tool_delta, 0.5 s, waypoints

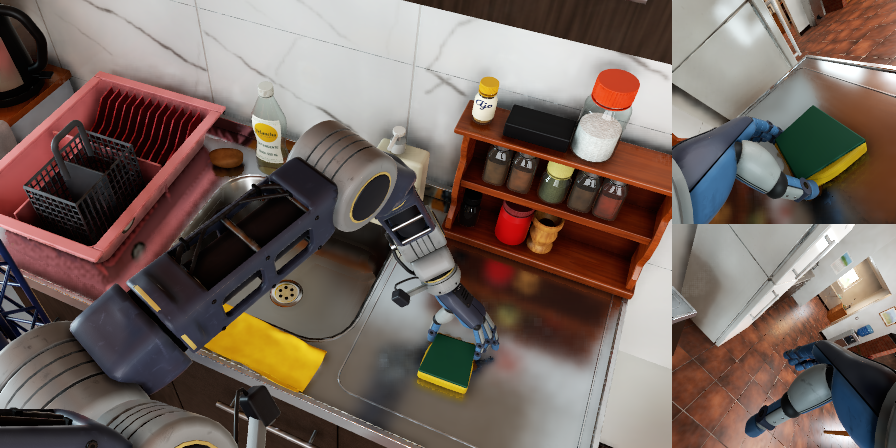R 1 551 98, 0 100 0, 91 0 -42, 81, tips 13 -10 103, 18 89 104, 3 90 105, -11 90 102. L 203 960 564, -9 98 -19, -91 0 42, 63, tips 16 0 104, 18 -77 105, 4 -75 106, -12 -101 98. Camera 1835, 0 76 66, 100 0 0

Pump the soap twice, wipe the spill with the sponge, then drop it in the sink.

R500500500500500500500 L451480490500499500486t500496500i500502500m500501500r500500500
